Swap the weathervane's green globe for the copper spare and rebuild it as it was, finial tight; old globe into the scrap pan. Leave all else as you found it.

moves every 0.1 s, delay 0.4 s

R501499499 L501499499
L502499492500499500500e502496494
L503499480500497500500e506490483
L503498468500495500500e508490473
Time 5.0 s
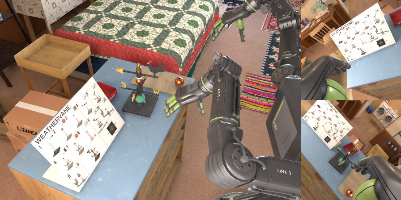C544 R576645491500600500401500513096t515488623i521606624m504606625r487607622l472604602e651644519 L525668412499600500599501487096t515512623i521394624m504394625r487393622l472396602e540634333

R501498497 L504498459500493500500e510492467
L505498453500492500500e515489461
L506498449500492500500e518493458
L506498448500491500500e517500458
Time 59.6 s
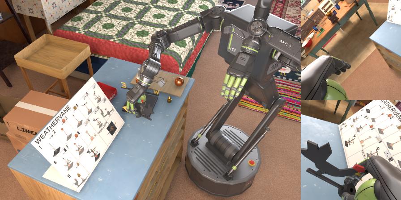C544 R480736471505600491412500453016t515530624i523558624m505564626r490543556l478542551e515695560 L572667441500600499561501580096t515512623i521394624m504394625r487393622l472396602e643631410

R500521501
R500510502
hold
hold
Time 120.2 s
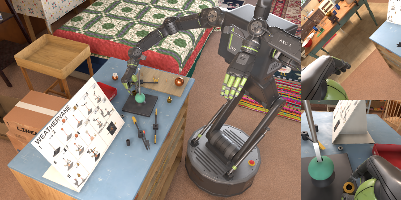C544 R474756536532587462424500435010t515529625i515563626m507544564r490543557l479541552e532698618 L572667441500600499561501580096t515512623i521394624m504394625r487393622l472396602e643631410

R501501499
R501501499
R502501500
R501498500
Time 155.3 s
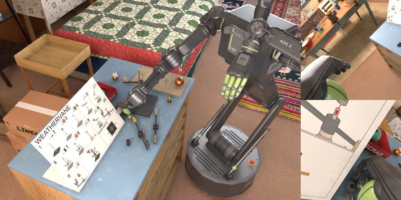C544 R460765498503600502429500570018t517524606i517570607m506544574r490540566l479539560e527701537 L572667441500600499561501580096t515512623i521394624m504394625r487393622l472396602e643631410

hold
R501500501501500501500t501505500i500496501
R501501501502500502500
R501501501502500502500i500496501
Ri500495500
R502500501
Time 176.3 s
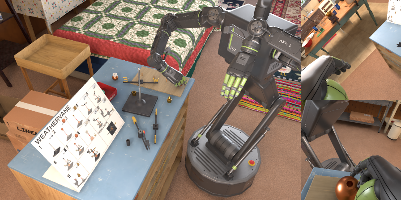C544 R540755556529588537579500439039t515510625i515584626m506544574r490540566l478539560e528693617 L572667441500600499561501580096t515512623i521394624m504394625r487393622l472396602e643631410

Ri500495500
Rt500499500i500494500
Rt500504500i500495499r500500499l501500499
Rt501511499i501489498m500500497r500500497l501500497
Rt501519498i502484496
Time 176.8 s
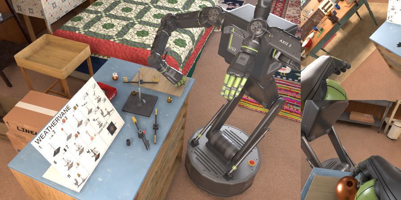C544 R540755556529588537579500439038t515508625i515578626m506544574r490540566l478539560e528693617 L572667441500600499561501580096t515512623i521394624m504394625r487393622l472396602e643631410

Rt501520498i502482496m500500497r500500497
Rt501522497i502479495m500500497r500500497l501500497
R501495500m500500497
R501486500m500500497r500500497
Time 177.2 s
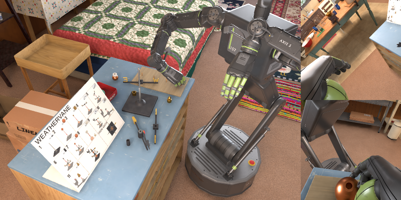C544 R540755556529588537579500439034t515510624i515574625m506544572r490540564l479539558e528693617 L572667441500600499561501580096t515512623i521394624m504394625r487393622l472396602e643631410

R500475500m500500497r500500497l500500498e496487503
R498465499500502500500
R494463498501506500500m500500497r500501497l500500498
R488468496501511500500
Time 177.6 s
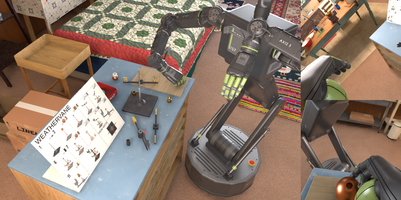C544 R540754556529588537579500439033t515511624i515574625m506544569r490540561l479539555e528693618 L572667441500600499561501580096t515512623i521394624m504394625r487393622l472396602e643631410

R482473493500516500500m500500497l500501498
R477474491500521500500
R474473490501524500500m500501498r500501499
R472471489501525500500
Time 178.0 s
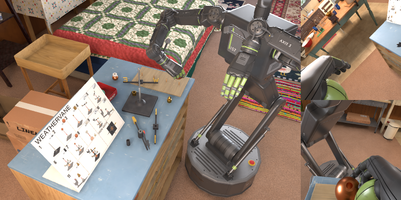C544 R537739555532588535573500432033t515511624i515574625m506544565r490541558l479539553e527685621 L572667441500600499561501580096t515512623i521394624m504394625r487393622l472396602e643631410

R472471489500524501500t500521497l500501499
R473471489500525501500r499501499
R473471489501525500500
R473471490501525500500
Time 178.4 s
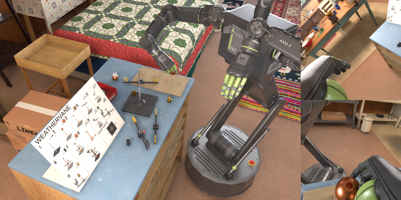C544 R528729551540588525551501414033t515511624i515574625m506544563r490541557l478540552e528681623 L572667441500600499561501580096t515512623i521394624m504394625r487393622l472396602e643631410

R473471490500525500500
R474472489500525500500
R474473489501525500500
R475475489501525500500
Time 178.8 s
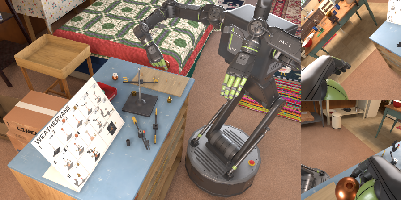C544 R515717546546588510516502401033t514511624i515573625m506545563r490542556l478541551e529676626 L572667441500600499561501580096t515512623i521394624m504394625r487393622l472396602e643631410

R476478488501525500500
R477481487501525500500
R477483487501525500500
R477485487501525500500
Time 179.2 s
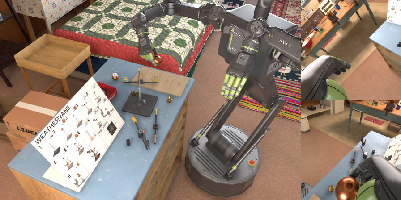C544 R502705541546588491474504404033t514511624i515573625m506545563r490542556l478541551e530672627 L572667441500600499561501580096t515512623i521394624m504394625r487393622l472396602e643631410

R478486486501525500500
R479487486501525500500
R480488487500523500500
R482489488500521499500
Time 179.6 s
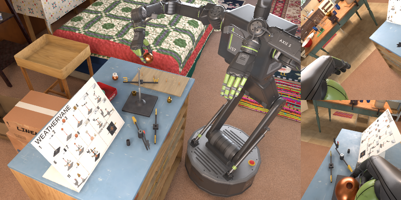C544 R491698535540589477441505420033t514511624i515573625m506545563r490542556l478541551e528671626 L572667441500600499561501580096t515512623i521394624m504394625r487393622l472396602e643631410

R486491491500518499500
R490493493501513500500e495498494
R495495496500508500500
R498497498500503500500
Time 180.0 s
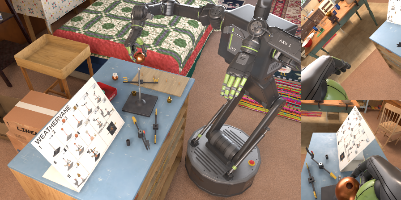C544 R482694530531589466419506441033t514511624i515573625m506545563r490542556l478541551e526672623 L572667441500600499561501580096t515512623i521394624m504394625r487393622l472396602e643631410

hold
hold
hold
R505499495
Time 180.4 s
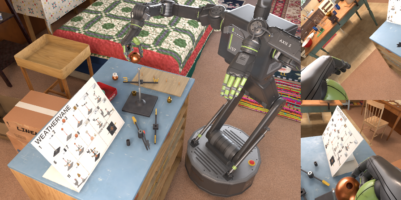C544 R477692527526589462410507456033t514511624i515573625m506545563r490542556l478541551e523672620 L572667441500600499561501580096t515512623i521394624m504394625r487393622l472396602e643631410

R509499489501500500500
R511500485
R511500484501500500500
R509501487501500499500
R506503491
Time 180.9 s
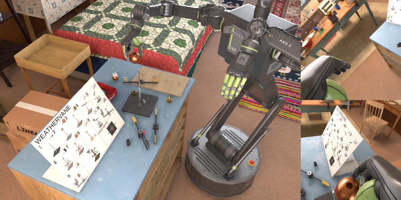C544 R478692526526589462411507456033t514511624i515573625m506545563r490542556l478541551e522672618 L572667441500600499561501580096t515512623i521394624m504394625r487393622l472396602e643631410

R503504495
R501504498
R500503500
R500503500
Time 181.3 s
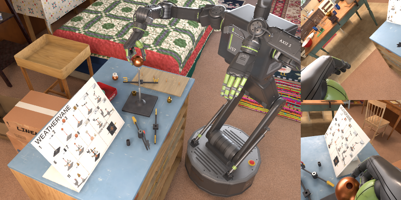C544 R481693520527589464411509456033t514511624i515573625m506545563r490542556l478541551e520674614 L572667441500600499560501580096t515512623i521394624m504394625r487393622l472396602e643631410

R500504500
R501504499
hold
R502499500
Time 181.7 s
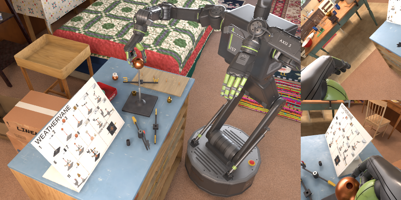C544 R481695519527589464411509456033t514511624i515573625m506545563r490542556l478541551e520674614 L572667441500600499561501580096t515512623i521394624m504394625r487393622l472396602e643631410

hold
hold
R501508500
R501520500
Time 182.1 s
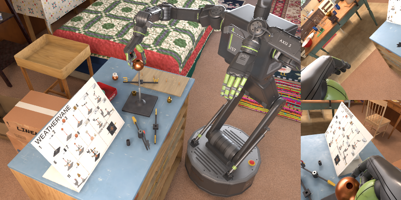C544 R481697519527589464411509456033t514511624i515573625m506545563r490542556l478541551e520675614 L572667441500600499561501580096t515512623i521394624m504394625r487393622l472396602e643631410

R502531500
R501536500
R501540500
R502540500
R502536500
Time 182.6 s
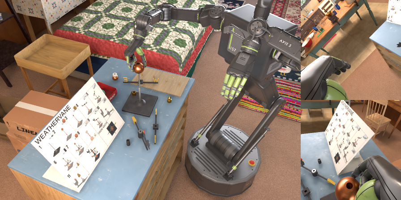C544 R481705519527589464411509456033t514511624i515573625m506545563r490542556l478541551e521677616 L572667441500600499561501580096t515512623i521394624m504394625r487393622l472396602e643631410

R501530500
R501524500
R502519500
R501522500
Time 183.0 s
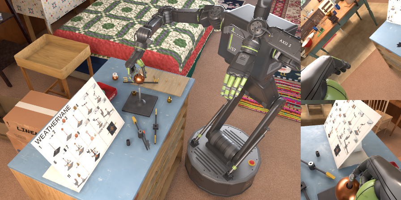C544 R481722519527589464411509456033t514511624i515573625m506545563r490542556l478541551e523681617 L572667441500600499561501580096t515512623i521394624m504394625r487393622l472396602e643631410

R501529500
R502536500e501509497
R501537500
R501531500
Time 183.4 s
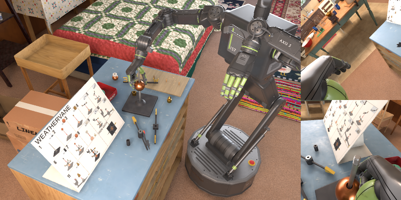C544 R481732519527589464411509456033t514511624i515573625m506545563r490542556l478541551e524684616 L572667441500600499561501580096t515512623i521394624m504394625r487393622l472396602e643631410

R501524500
R501515500
R501509500
hold
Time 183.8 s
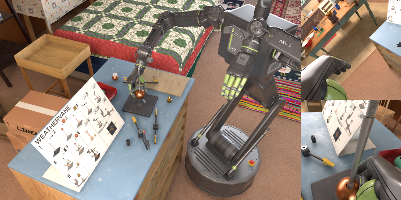C544 R481746519527589464411509456033t514511624i515573625m506545563r490542556l478541551e524688615 L572667441500600499561501580096t515512623i521394624m504394625r487393622l472396602e643631410

R502503501
hold
hold
R501499500500500500500
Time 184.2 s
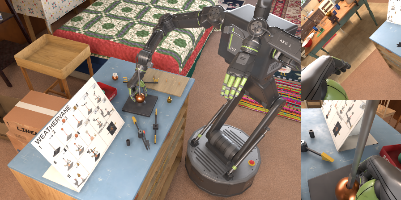C544 R481752519526589463411508456034t514510624i515573625m506545563r490542556l478541551e525691614 L572667441500600499561501580096t515512623i521394624m504394625r487393622l472396602e643631410

hold
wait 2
R501499500
hold
hold
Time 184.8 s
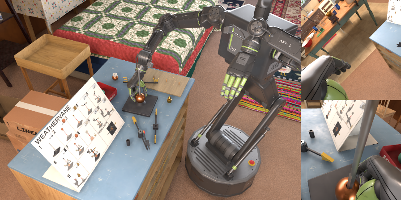C544 R481752519526589463411508456034t514510624i515573625m506545563r490542556l478541551e525691614 L572667441500600499561501580096t515512623i521394624m504394625r487393622l472396602e643631410

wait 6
Rt501512499i502489498
R501501501t500501500i500499500
R502502501t500498500i500502500
Rt500496500i500504500
Rt500492500i500513500m500499502r500499502l500499501
Rt500492500i500516500m500499506r500499504l500499503
Rt500498500i500512500m500499508l501498507
Ri500504500m500499507r500499507
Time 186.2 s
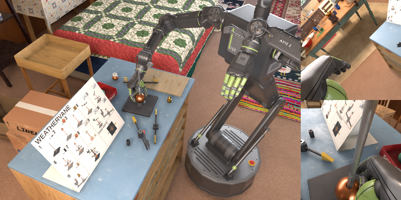C544 R481753519526589463411508456036t515508624i515574625m506545563r490542556l478541551e525691614 L572667441500600499561501580096t515512623i521394624m504394625r487393622l472396602e643631410

R500495501m500500506r500499505l501500503
R500489502m500500504r500499505l500500502
R498483505t500501500m500501503r500500502l500500502
R495479510500498500500r500500502
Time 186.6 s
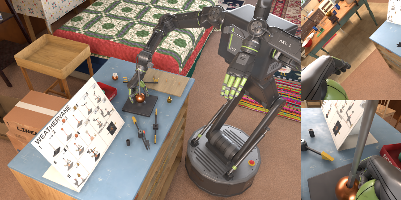C544 R481753519526589463411508456050t514501624i515589625m506543568r490541559l478540554e525691614 L572667441500600499561501580096t515512623i521394624m504394625r487393622l472396602e643631410

R493482515499495501500
R489493521498492502500
R486502525497489503500
R484507528497488503500
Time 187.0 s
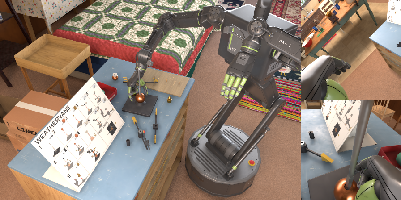C544 R480748521526589464411508455047t515504624i515589625m506544574r490540565l478539559e525688616 L572667441500600499561501580096t515512623i521394624m504394625r487393622l472396602e643631410

R486507526497488503500
R490505519497491503500
R495503511498494502500
R499501505
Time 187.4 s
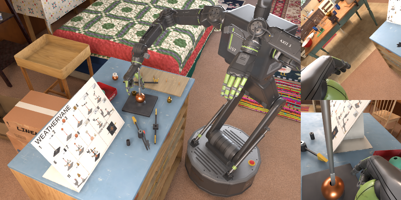C544 R476746530529589464418504444047t515504624i515589625m506544574r490540566l478539559e527685620 L572667441500600499561501580096t515512623i521394624m504394625r487393622l472396602e643631410

hold
R501499500500500500500
hold
hold
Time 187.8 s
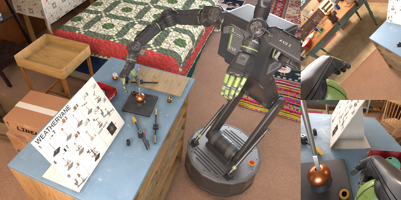C544 R472748538531588465425500434047t515504624i515589625m506544574r490540566l478539559e528687620 L572667441500600499561501580096t515512623i521394624m504394625r487393622l472396602e643631410

R503504499t500505500i500495500
R504509498
R504513498t500505500i500495500
R504514497t500504500i500495500
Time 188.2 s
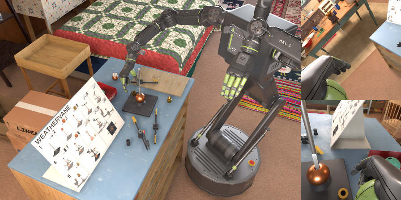C544 R472749538531588465425500434047t515504624i515589625m506544574r490540566l478539559e528687620 L572667441500600499561501580096t515512623i521394624m504394625r487393622l472396602e643631410

R504513497t500504500i500495500
R504510498t500504500i500495500
R503505499t500504500i500495500
R502501499t500504500i500495500
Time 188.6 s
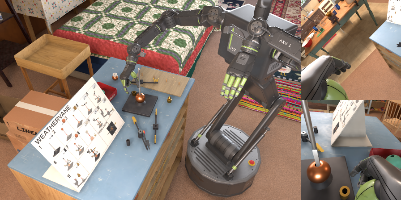C544 R473753537531588465425500434040t515509624i515584625m506544574r490540566l478539559e528689619 L572667441500600499561501580096t515512623i521394624m504394625r487393622l472396602e643631410

Rt500504500i500495500
Rt500504500i500495500
Rt501504500i500495500
Rt501504500i500495500
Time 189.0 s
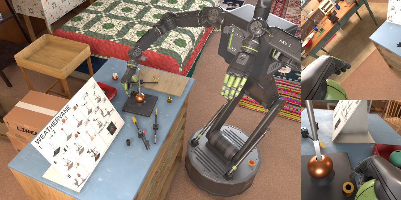C544 R474757536531588465425500434032t515513624i515578625m506544574r490540566l478539559e528691618 L572667441500600499561501580096t515512623i521394624m504394625r487393622l472396602e643631410

Rt500504500i500495500
Rt500504500i500495500
Rt500504500i500495500
Rt500504500i500495500
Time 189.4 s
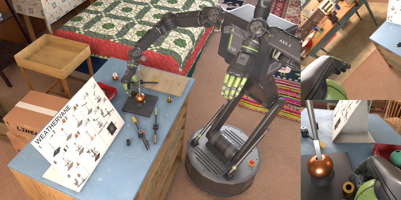C544 R474757536531588465425500434025t515518624i515572625m506544574r490540566l478539559e528691618 L572667441500600499561501580096t515512623i521394624m504394625r487393622l472396602e643631410

Rt500504500i500495500
Rt500504500i500494500
Rt500504500i501494500
Rt500505500
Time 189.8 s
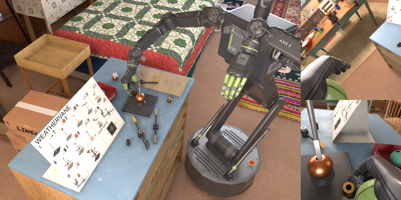C544 R474757536531588465425500434017t515523624i515566626m506544574r490540566l478539559e528691618 L572667441500600499561501580096t515512623i521394624m504394625r487393622l472396602e643631410

Rt500503500i501496499
Rt500507498i501491497m500500498r500500498l501500499
Rt501512496i502487495m500500497r500500497l501500497
Rt501513496i502487495
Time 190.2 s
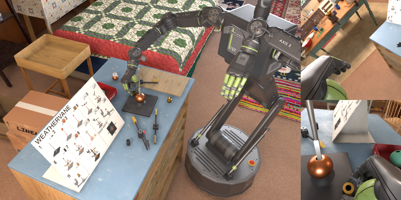C544 R474757536531588465425500434012t515526625i516561626m506544574r490540566l478539559e528691618 L572667441500600499561501580096t515512623i521394624m504394625r487393622l472396602e643631410

R501497500t501515496i502487495m500500497r500500497
R501490500i502487496m500500497r500500497l501501498
R501480500t501512497i501489497m500500497l501501498
R502469499500501500500t501508498i501493498m500500497r500500497l500501498
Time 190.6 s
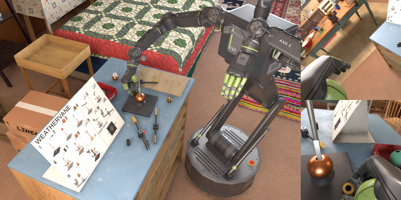C544 R474757536531588465425500434010t515526624i516560626m507544573r490540565l479539558e528691618 L572667441500600499561501580096t515512623i521394624m504394625r487393622l472396602e643631410

R503459497500502500500t501507499i501494498m500500497l500500498
R505450493499504499500m500500497r500501498l500501498
R507445490499506499500i501493498
R509442488500507499500t501509498i501491498m500500498r500501499l500501499
